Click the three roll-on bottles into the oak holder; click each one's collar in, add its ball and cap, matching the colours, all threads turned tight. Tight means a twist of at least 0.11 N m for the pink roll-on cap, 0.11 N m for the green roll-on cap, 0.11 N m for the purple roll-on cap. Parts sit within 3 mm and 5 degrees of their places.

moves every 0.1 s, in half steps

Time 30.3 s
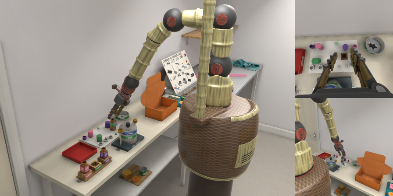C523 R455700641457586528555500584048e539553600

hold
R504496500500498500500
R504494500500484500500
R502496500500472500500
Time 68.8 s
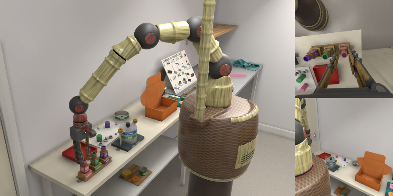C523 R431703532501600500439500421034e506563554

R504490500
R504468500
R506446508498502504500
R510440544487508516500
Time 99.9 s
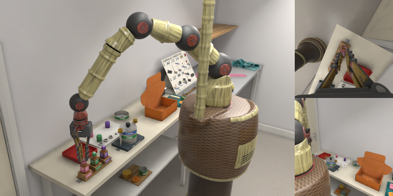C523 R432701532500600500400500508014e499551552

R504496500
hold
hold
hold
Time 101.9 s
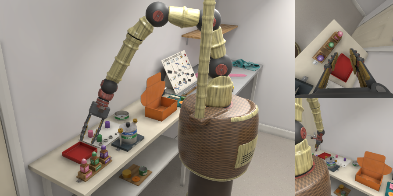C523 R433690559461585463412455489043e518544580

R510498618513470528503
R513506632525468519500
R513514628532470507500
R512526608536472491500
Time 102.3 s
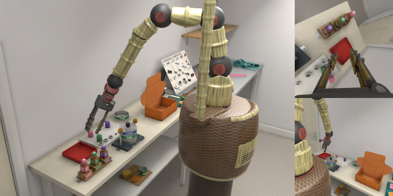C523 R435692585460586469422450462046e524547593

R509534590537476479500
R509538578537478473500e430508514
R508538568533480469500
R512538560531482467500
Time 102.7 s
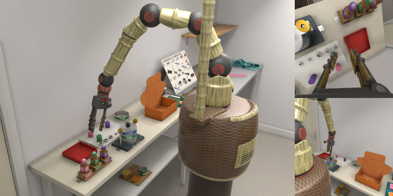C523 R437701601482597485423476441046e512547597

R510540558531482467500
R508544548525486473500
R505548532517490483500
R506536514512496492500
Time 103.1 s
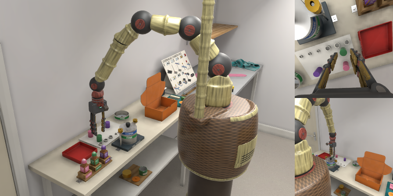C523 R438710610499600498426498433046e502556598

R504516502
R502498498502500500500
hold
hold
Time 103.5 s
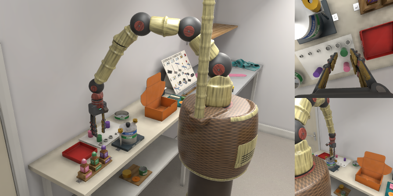C523 R438711610500600500426500432046e501558597

R502498500
hold
R502502500
R502520500
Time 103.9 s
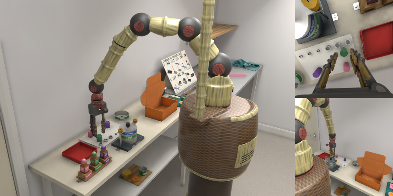C523 R438712610500600500426500432046e500558597

R502536498
R502538498
R502528500
R504512500
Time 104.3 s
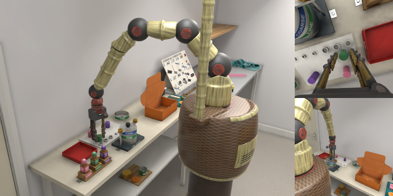C523 R437720610500600500426500432046e498564598

hold
R502494500
R502496500500500500460
R502496500500500500460
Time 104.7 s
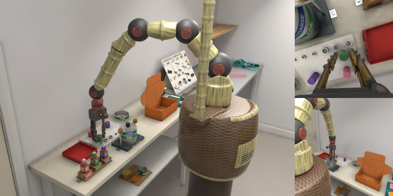C523 R438720610500600500426500432046e498564598

R502496500500500500460
hold
hold
R504496500500500500460
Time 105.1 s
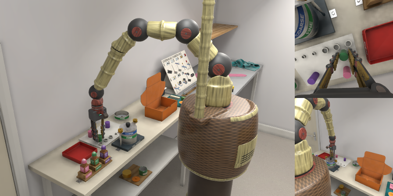C523 R437720610500600500426500432031e498564598

R504496500500500500466
hold
hold
hold
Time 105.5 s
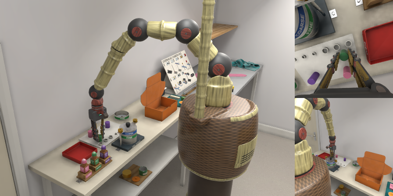C523 R438720610500600500426500432029e498564598

hold
hold
R502470498502498500500
R502442496504494502500
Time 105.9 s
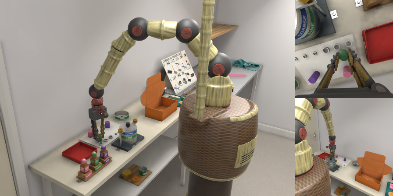C523 R437717610500600501427500432029e498563598

R501424484512470510500
R507432470523446517500
R505450460533432519500
R503468458535432517500
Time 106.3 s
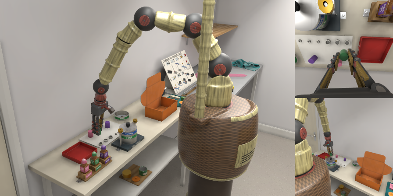C523 R438705604486598515456508410029e505550589

R503482458536432511500
R503484462538432509500
R505482460542430505500
R507478458544428500500
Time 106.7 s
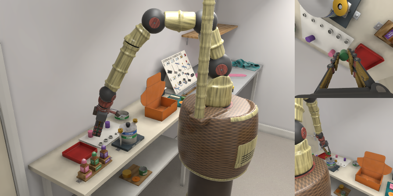C523 R438702595470590531501533405029e514551578

R504478454544428494500
R504480452542426489500
R504480452539426483500
R504480452537426479500e505496468
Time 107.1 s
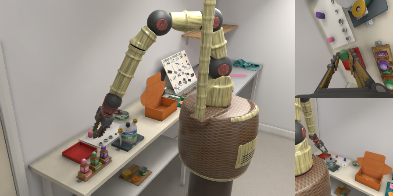C523 R438699585460583538550554432029e520551569

R504478452535426475500
R508480450533426473500
R506478450533426471500
R506482450531428471500
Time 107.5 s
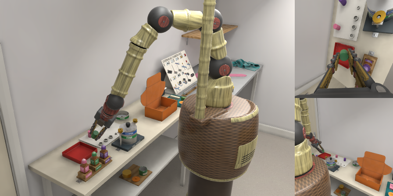C523 R439695575457583536584551482029e520547563

R506482450529428469500
R506482452525426465500
R506480452521428463500
R506482456515432463500
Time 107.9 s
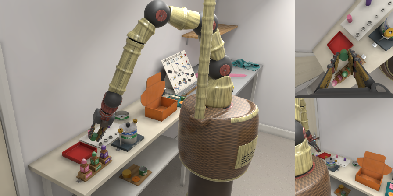C523 R439692565462587530590528534029e517541559

R507484460511438466500
R507486466507446468500
R505486470503452470500
R505488470499454472500
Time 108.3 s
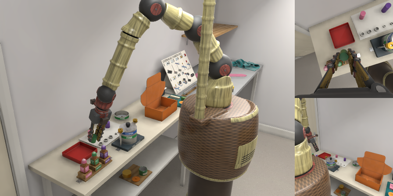C523 R440689558473594521574507567029e512534557

R505488472497454474500
R507490474495454474500
R505488474495454474500
R507494472493452474500
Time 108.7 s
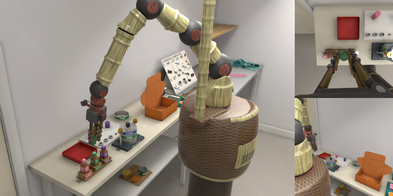C523 R441688552485598511549497587029e509533558

R505502468489450474500
R507512470487450474500
R505526478489460480500
R504534486492474488500
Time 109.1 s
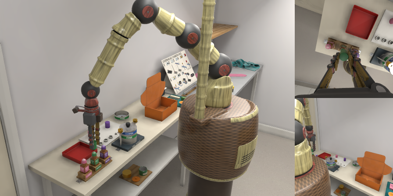C523 R441692547499600502520498598029e504537559

R504526494
hold
R504494500500500502500
hold
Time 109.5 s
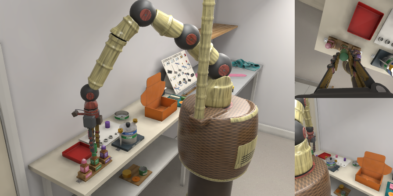C523 R441695546500600500517500599029e502540559

R502498500
R502502500
R504506500
R504512500
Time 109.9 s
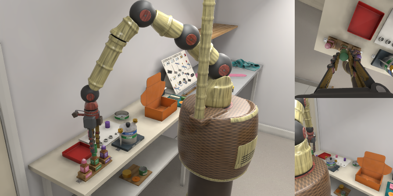C523 R442696546500600500517500599029e502541559

R504518500
R504522500
R504522500
R504520500
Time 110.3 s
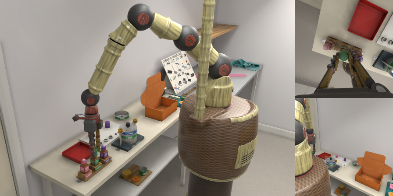C523 R442701546500600500517500599029e500544559

R502514500
R502512500
hold
hold
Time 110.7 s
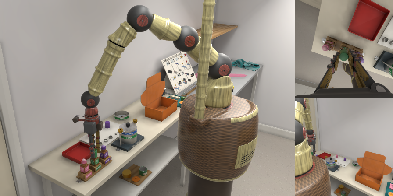C523 R441702546500600500517500599029e499546558

R504500502500544500500
R504500502500588500500
R504500500502612500500
R504500500502614500500
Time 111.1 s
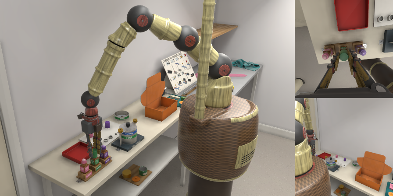C523 R441703546500600500569500573029e499546558

R506500502500614500500
R506500502500614500500
R506500502502614500500
R506500502502616498500
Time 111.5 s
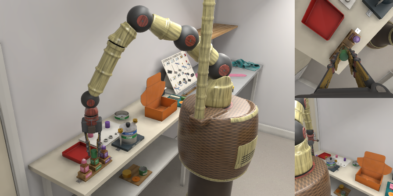C523 R441703546500600500600500502029e499546558

R506500502500616498500
R506500502500614500500
R506500502500614500500
R506500502500614498500
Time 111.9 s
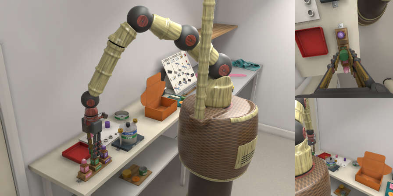C523 R441703546500600500571500429029e499546559

R506498502500616498500
R506498500500616498500
R508498500500614500500
R508498500500614500500
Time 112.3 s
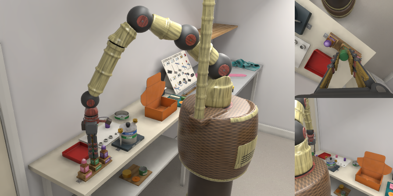C523 R441703546500600500499500400029e499546559

R506498500500614498500
R506498500500614498500
R506498500500614500500
R506498500498616500500
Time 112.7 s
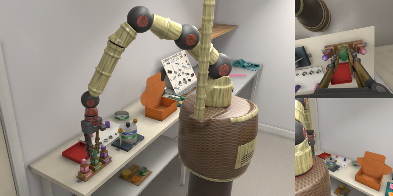C523 R441703546500600500435500424029e499546559

R506498500498616500500
R506498500500614500500
R506498500500614500500
R506498500498614500500
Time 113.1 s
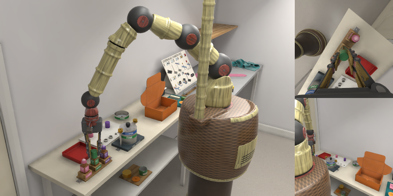C523 R441703546500600500400500505029e500546559

R506498500498614500500
R506498500500614500500
R504498500500614500500
R504498500500606500500
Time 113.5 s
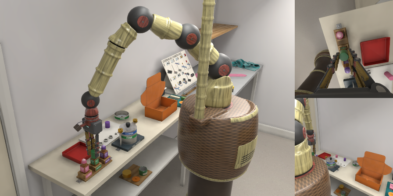C523 R441703546500600500427500568029e500547559

R504498500500570500500
hold
R504498500
hold
R504498500500500500511
hold
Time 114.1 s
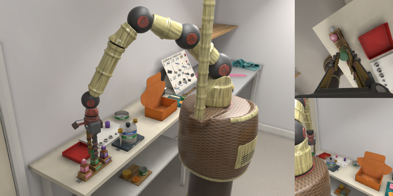C523 R441703546500600500451500587029e500547559

R504496500
hold
R502496500500494500500
R502494500500456502500
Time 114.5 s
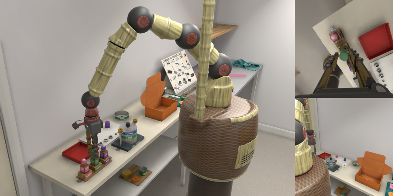C523 R442703546500600500450500586040e500547559

R502496500500416502500
R502496500500394500500
R502496500500390500500
R502496500500390500500
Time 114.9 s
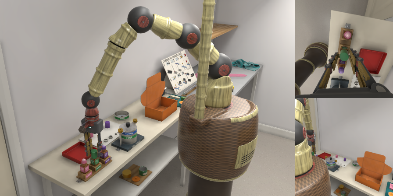C523 R442703546500600500404500528040e500547559

R504496500500390500500
R504496500500388500500
R502496500500388500500
R502496500500390500500
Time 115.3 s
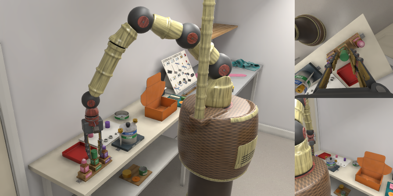C523 R442703546500600500413500451040e500547559

R502496500500390500500
R504496500500390500500
R502496500500390500500
R502494500500390500500
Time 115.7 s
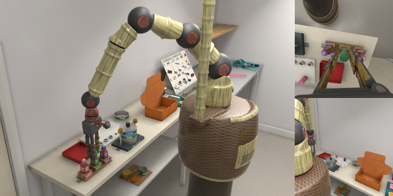C523 R442703546501600500463500407040e500547559

R502496500500388500500
R502496500500388500500
R504496500500390500500
R504496500500390500500
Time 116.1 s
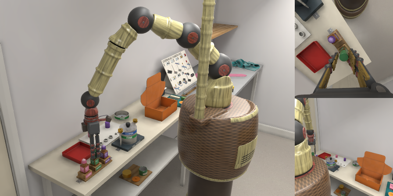C523 R441703546501600500548500412040e500547559

R504498500500390500460
R504498500500388500500
R504496500500396500500
R502496500500432500500
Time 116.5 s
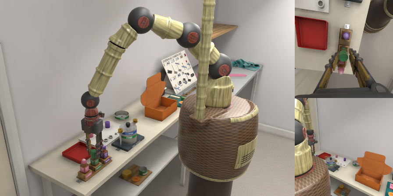C523 R442703546501600500595499468036e500547559

R502496500
hold
hold
hold
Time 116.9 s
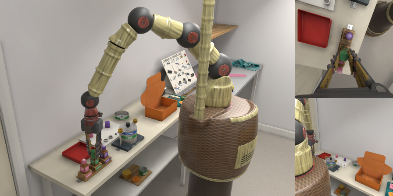C523 R441703546501600500596500472029e500547559

hold
hold
R506496500500506500500
R506498500500542500500
